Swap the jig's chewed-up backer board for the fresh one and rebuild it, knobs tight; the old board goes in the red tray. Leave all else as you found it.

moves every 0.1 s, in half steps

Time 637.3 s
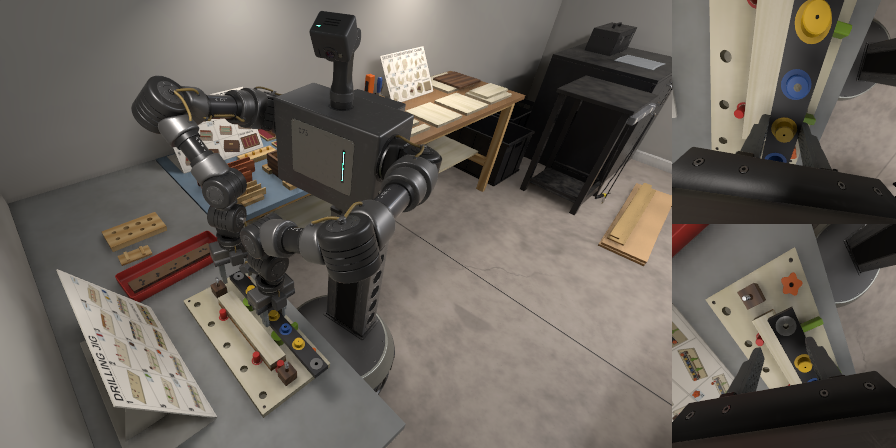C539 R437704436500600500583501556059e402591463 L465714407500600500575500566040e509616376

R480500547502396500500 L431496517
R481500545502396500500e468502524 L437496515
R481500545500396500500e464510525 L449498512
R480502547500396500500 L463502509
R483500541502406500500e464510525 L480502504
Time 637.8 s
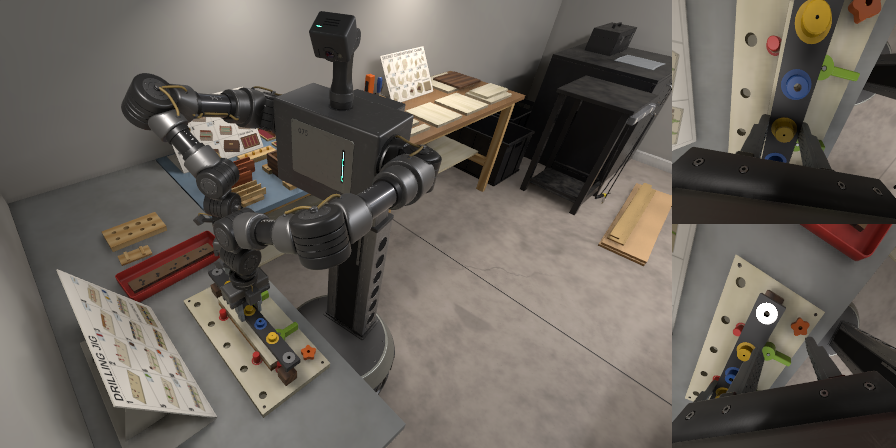C539 R432705448500600499499501600059e392593470 L449714411500600500575500566040e497618384

R488500531502424500500e468518522 L494500504
R492500521500448500500e481510515
R497500510500476500500e494502506
Re500500500
hold
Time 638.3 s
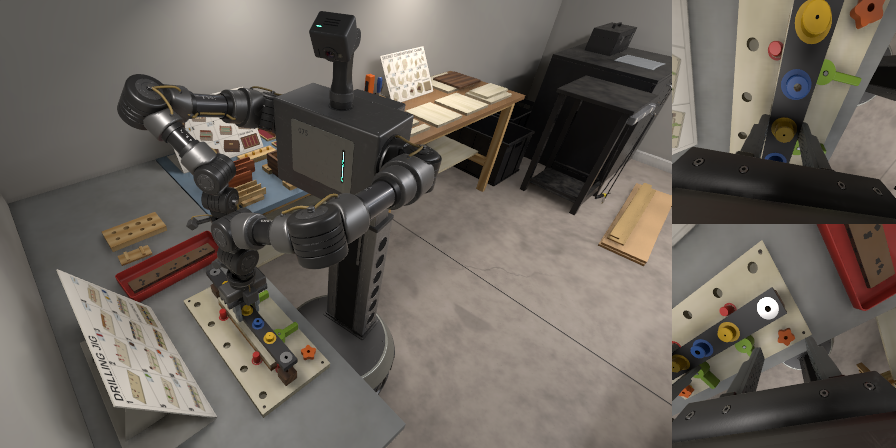C539 R430705453500600500459500591059e388595473 L449715411500600500575500566040e496618384

L500496500
hold
hold
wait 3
L500500500
L502506500500502500500
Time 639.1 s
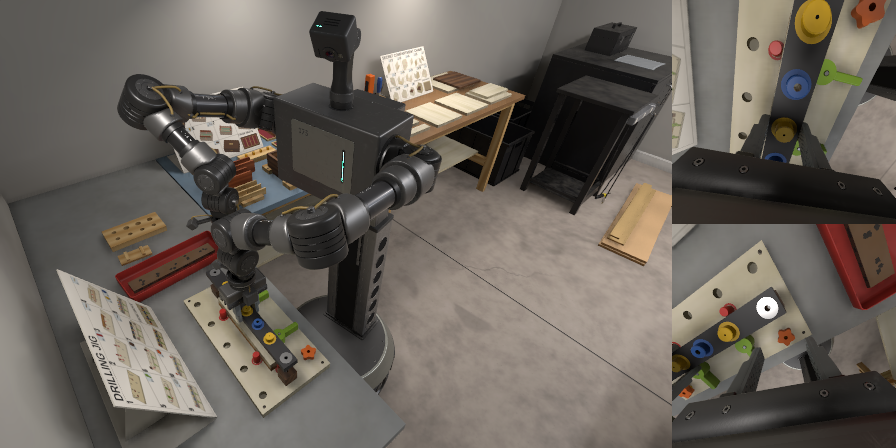C539 R430705453500600500460500592059e388595473 L449715411500600500575500566040e496619384

L502512500
L500514500
L500514502
L500514502
L500516500
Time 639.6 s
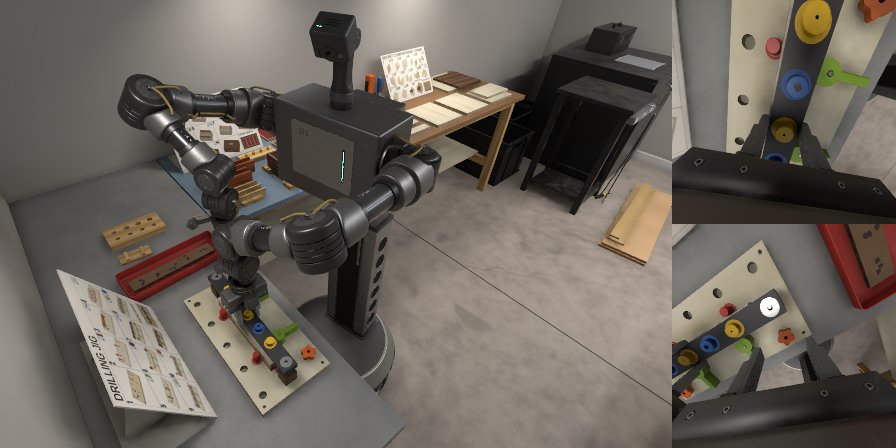C539 R430705453500600500460500592059e388595473 L449720411500600500575500566040e496622384

L500518500
L500520500
L500520502
L500514500
hold
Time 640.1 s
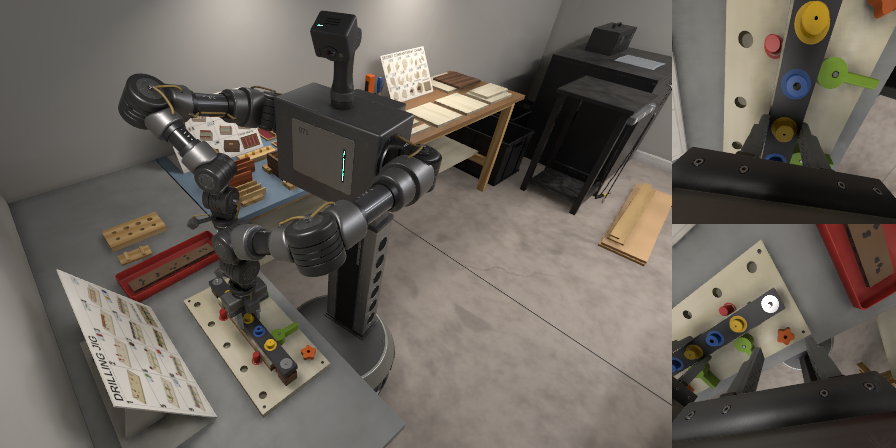C539 R430705453500600500460500592059e388595473 L449723411500600499575500566040e495625385

hold
hold
L502502500
L500494500
L498494500
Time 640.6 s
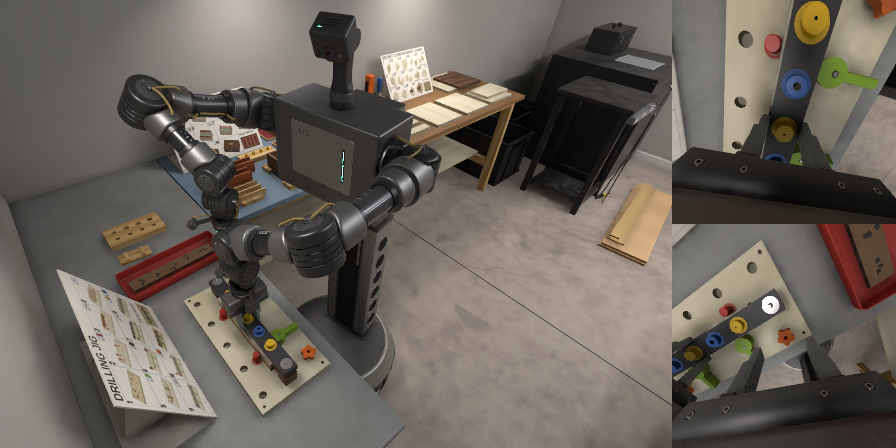C539 R430705453500600500460500592059e388595473 L449723411501600500575500566040e495625385

L496496500
L498498498
L500498496
L504500498
L506500500
